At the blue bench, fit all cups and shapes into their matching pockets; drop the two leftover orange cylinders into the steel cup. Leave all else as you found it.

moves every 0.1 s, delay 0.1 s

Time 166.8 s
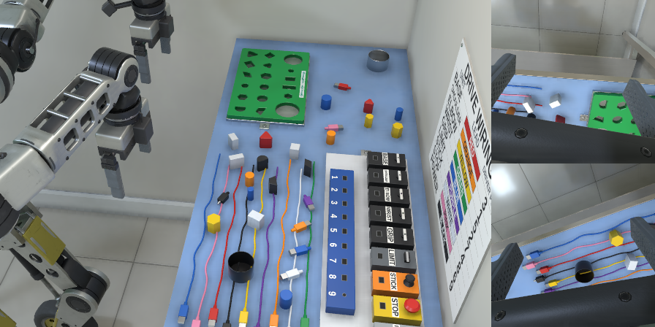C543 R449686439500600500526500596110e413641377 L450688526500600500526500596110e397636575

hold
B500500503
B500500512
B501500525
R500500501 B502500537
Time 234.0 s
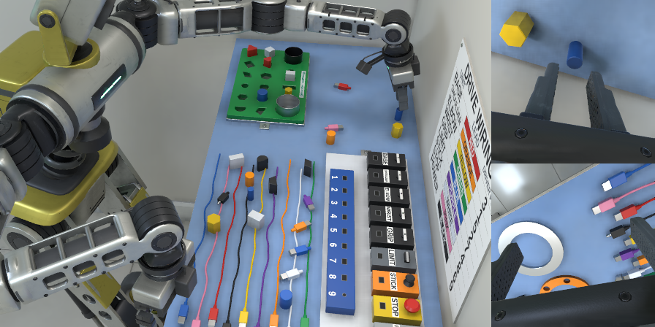C543 R470707379500600500536500593110e402660356 L596725539524597500501500600030e512672556

L500513500
L500517500
L500516500
L500511500
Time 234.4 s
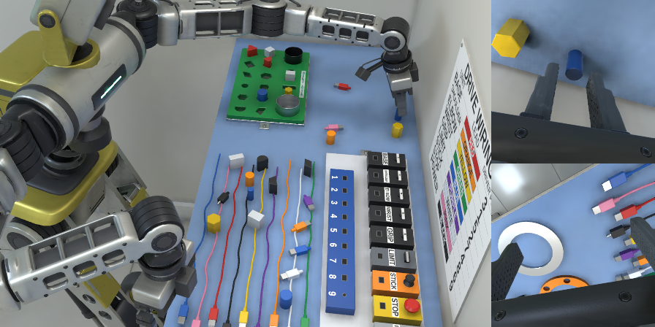C543 R470707379500600500536500593110e402660356 L596730539524597500501500600030e512674556

L500505500
L500502500500500500470
hold
hold
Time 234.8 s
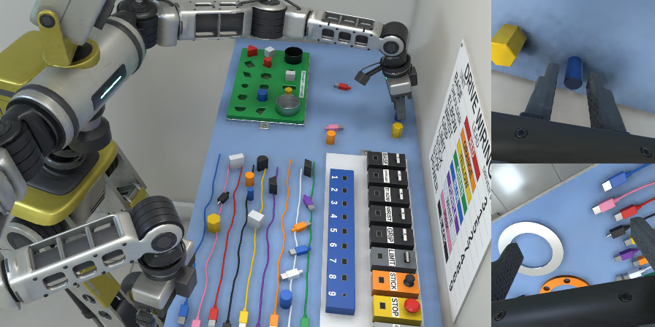C543 R470707379500600500536500593110e402660356 L596732539524597500501500600030e512676556

hold
hold
hold
L500494500
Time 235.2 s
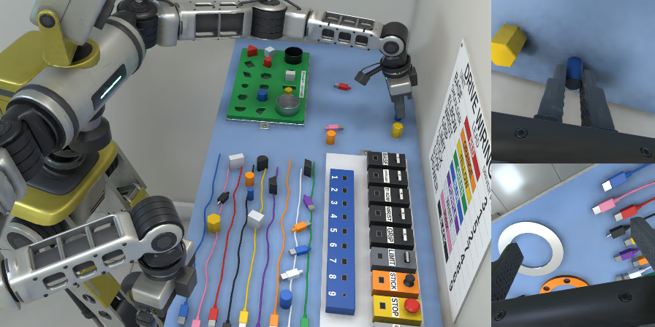C543 R470707379500600500536500593110e402660356 L596732539524597500501500600016e512676555

L500485500500501500500
L493473502500505500500
L481463505500511500500
L466468510500514500500
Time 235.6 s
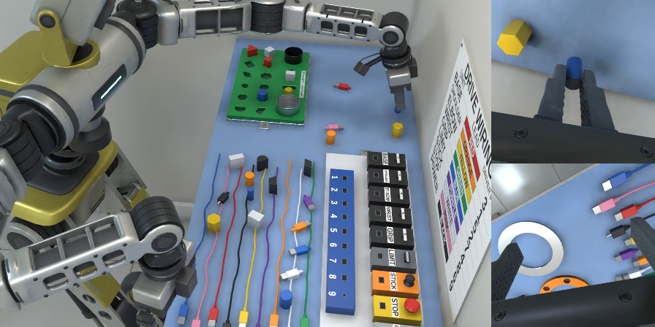C543 R470707379500600500536500593110e402660356 L593724539524597499506500600016e511673558

L454482514499515500500
L447495516499516501500
L444499516500517501500
L443501516500517501500
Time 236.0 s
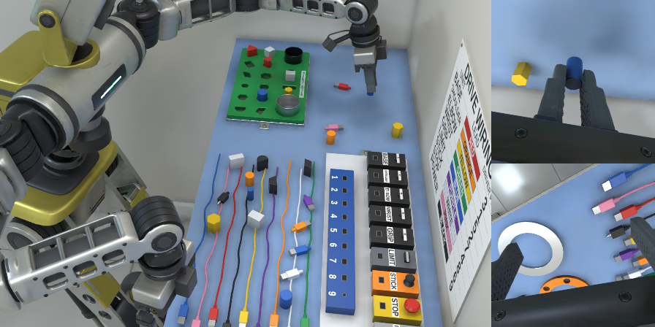C543 R470707379500600500536500593110e402660356 L574717545524597493528500596016e500672580

L442501516500517501500
L442501517500517502500
L442500517499517501500
L443500517499516501500
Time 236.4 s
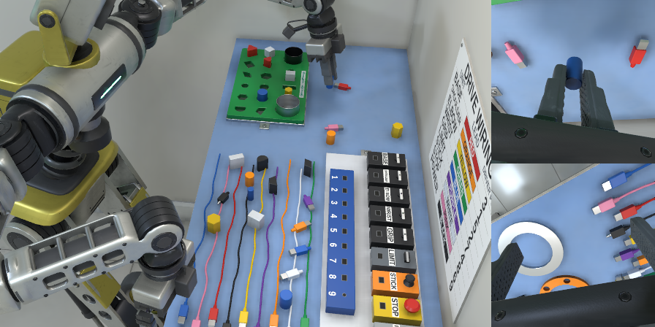C543 R470707379500600500536500593110e402660356 L549717553521597488551499586016e481669598

L442501516500516501500
L442501516500517501500e445482515
L442500517499517501500e441486511
L443501517499517501500
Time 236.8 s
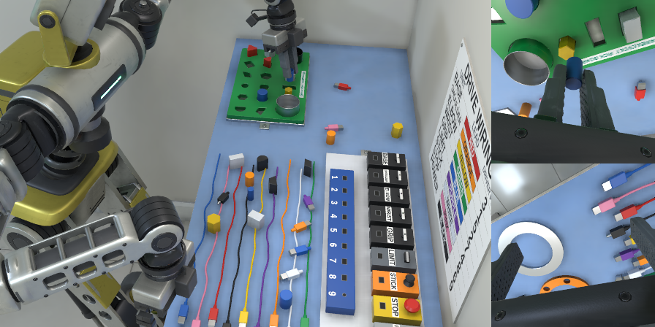C543 R470707379500600500536500593110e402661356 L525717560518597483570499571016e457661607

L443503516500517501500
L450506514500515501500
L464508510500511500500
L480508506500507500500
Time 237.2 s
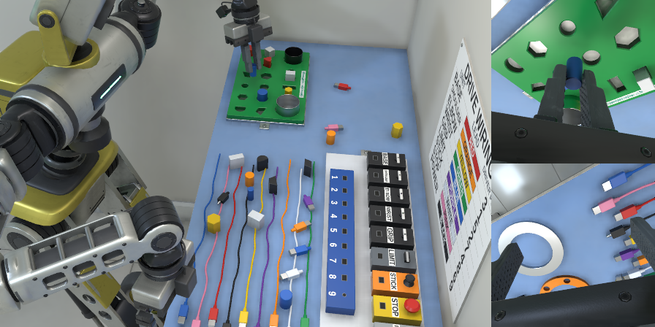C543 R470707379500600500536500593110e402660356 L501719567513597479585500552016e429654607

L492505503
hold
hold
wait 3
L500500501
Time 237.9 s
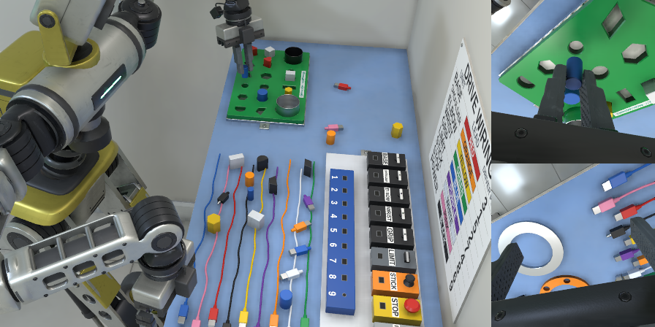C543 R470707379500600500536500593110e402660356 L499720567512597479587500550016e427654607

hold
L500500501
hold
hold
L500510500
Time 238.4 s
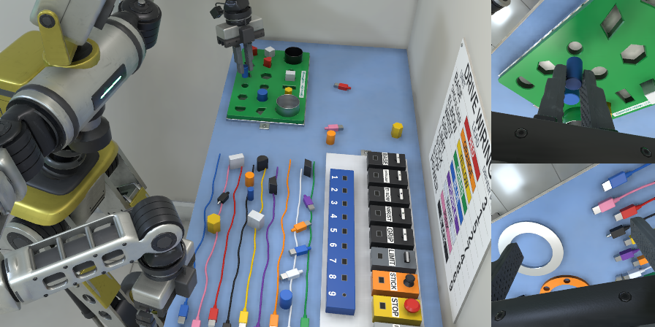C543 R470707379500600500536500593110e402660356 L499720568512597479587500550016e427654607

L500519499
L501520499
L500515500
L500511500e503504501
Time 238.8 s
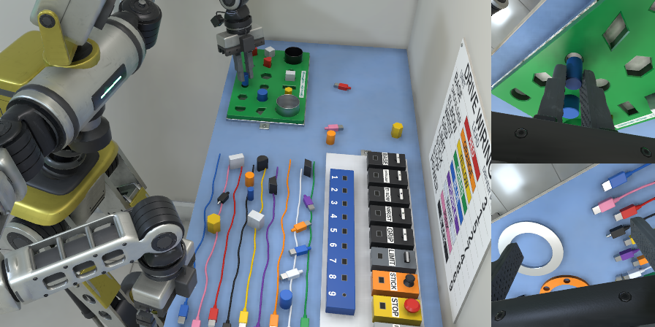C543 R470707379500600500536500593110e402660356 L499727568512597479587500550016e429654607

L500509500
L500506500
hold
L500501500
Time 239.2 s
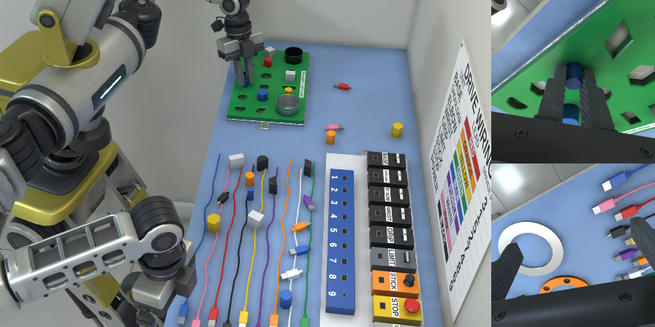C543 R470707379500600500536500593110e402660356 L499730568512597479587500550016e430655607

hold
L500501500500500500510
L500501500500500500508
L500499500
L500489500
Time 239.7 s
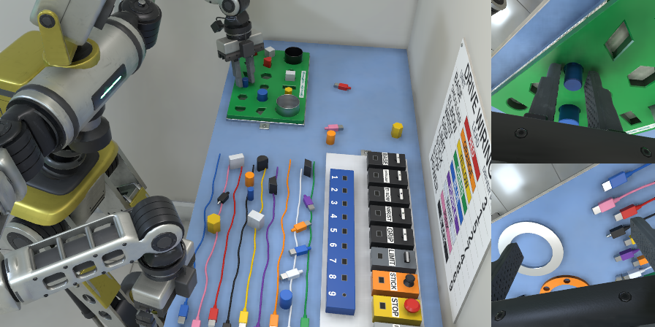C543 R470707379500600500536500593110e402660356 L499730568512597479587500550024e430655607

L500478498500502500500
L499470487501510500500
L498468473503520501503
L496479457504530502500
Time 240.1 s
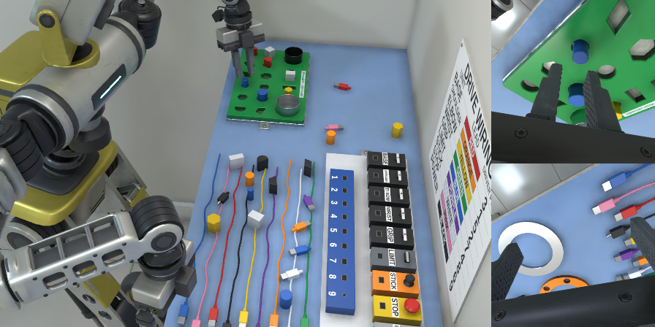C543 R470707379500600500536500593110e402660356 L499720564510597479591499541024e429654607

L495493446505537502500e556513504
L495500441505540501500e570520499
L496501441505540500500
L496500441505540499500
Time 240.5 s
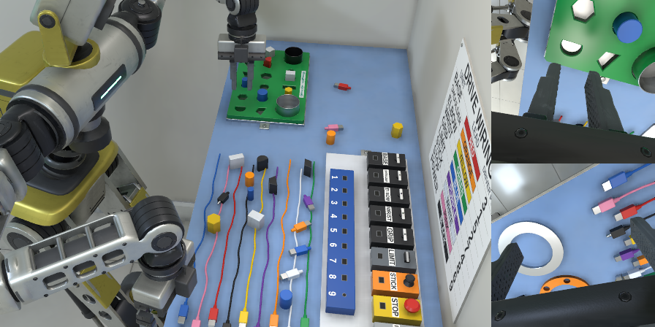C543 R470707379500600500536500593110e402660356 L497717541498599485599500488027e451660608

L496500441505540498500
L497501441504540497500
L497503441504540497500
L497507442503540496500e561519435
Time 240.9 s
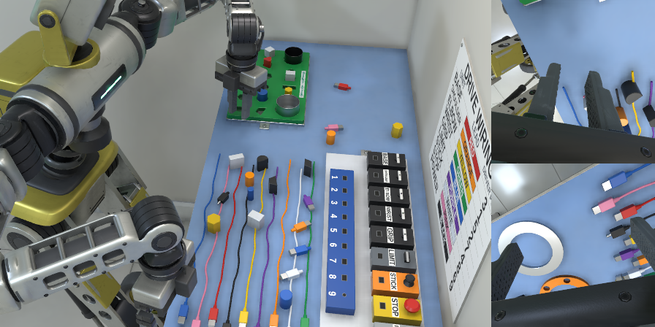C543 R470707379500600500536500593110e402660356 L495717516495600495575500434027e486671594

L497513446502538496500e546513436
L498518462502530497500e527513455
L499519480501521498500
L499513493500511499500
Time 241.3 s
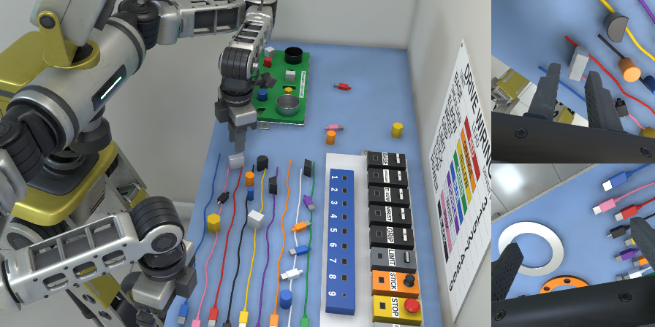C543 R470707379500600500536500593110e402661356 L494723497499600501534501406027e507678568

L499505498499503499500
hold
hold
L500509500
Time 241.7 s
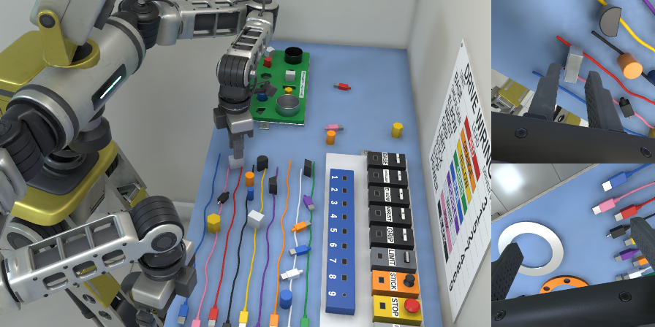C543 R470707379500600500536500593110e402660356 L494725496500600500529500404027e507680566

L500517500
L500517500
L500513500
L500508500
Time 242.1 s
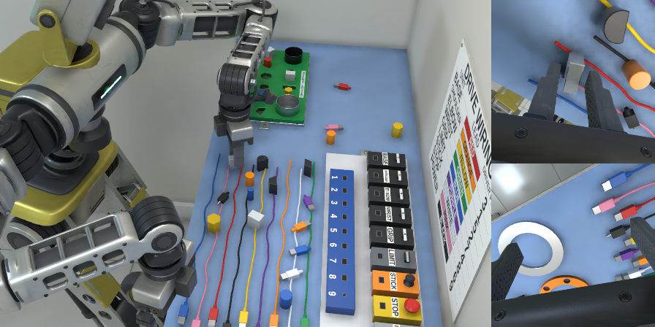C543 R470707379500600500536500593110e402660356 L494731496500600500529500404027e507682567

L500504500500500500473
hold
hold
hold
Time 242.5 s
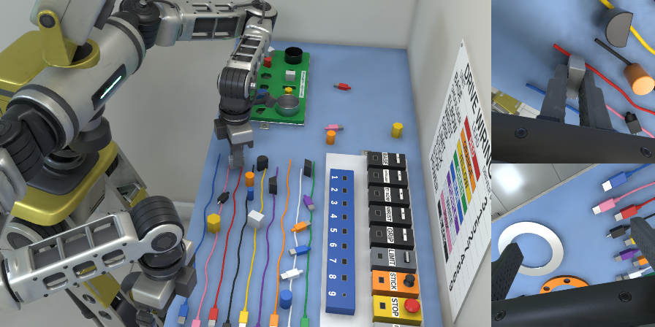C543 R470707379500600500536500593110e402660356 L494733496500600500529500404013e506683567

L500498500
L500489500500498500500
L501479502500493500500
L504470508500479500500
L508467517500465500500
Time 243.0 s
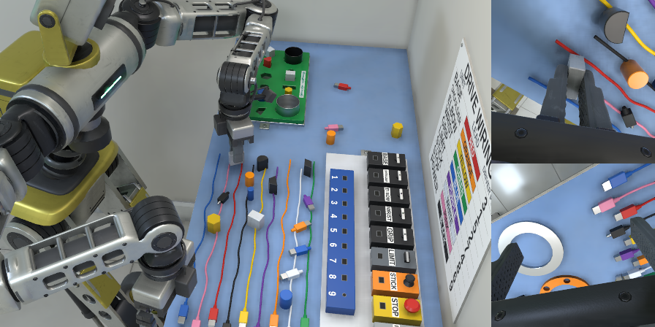C543 R470707379500600500536500593110e402660356 L494728496500600500533500406013e507681567

L513475528500458501500
L517487537500457501500
L520496542501458500500
L520500542501458500500
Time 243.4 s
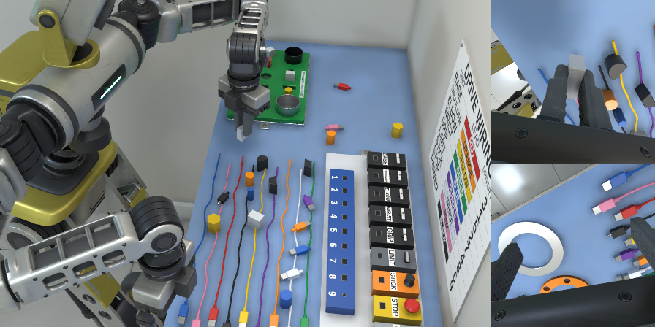C543 R470707379500600500536500593110e402660356 L500718507500600499579500439013e501675579

L520500542500457500500
L520500542500457500500
L520500542500458500500
L520500542501458500500
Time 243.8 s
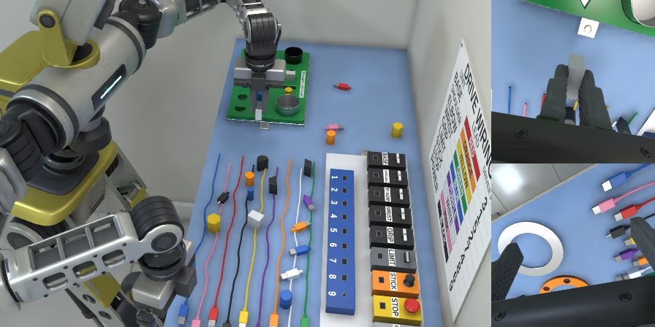C543 R470707379500600500536500593110e402660356 L508718525500600499600500498013e486671594

L520500542501458500500
L520500542500458500500
L520500542500458499500
L520501542501458500500
